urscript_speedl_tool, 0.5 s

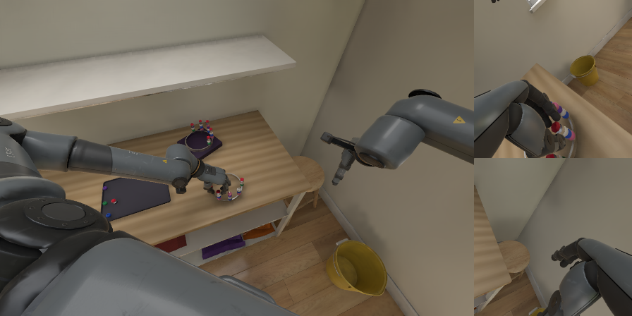R 306 426 309, 0 100 0, 61 0 79, 96, tips 17 -13 122, 29 106 123, 6 107 125, -18 107 121. L -76 631 343, -1 100 0, -99 -1 -13, 21, tips 17 -28 124, 25 -65 125, 6 -65 125, -13 -40 66. Camera 1499, 0 78 63, 100 0 0

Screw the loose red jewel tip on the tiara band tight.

speedl(in_tool([0.000, 0.000, 0.000, 0.00, 0.00, 0.00]), a=5) # right
rq_move(0) # right
set_thumb([0.000, 0.000, 0.000]) # right
set_index([0.000, 0.000, 0.000]) # right
set_middle([0.000, 0.000, 0.000]) # right
set_ring([0.000, 0.000, 0.000]) # right
speedl(in_tool([0.003, -0.002, -0.003, 0.00, 0.02, -1.36]), a=5) # left
rq_move(202) # left
set_thumb([0.000, 0.000, 0.000]) # left
set_index([0.000, 0.000, 0.000]) # left
set_middle([0.000, 0.000, 0.000]) # left
set_ring([0.000, 0.000, 0.000]) # left
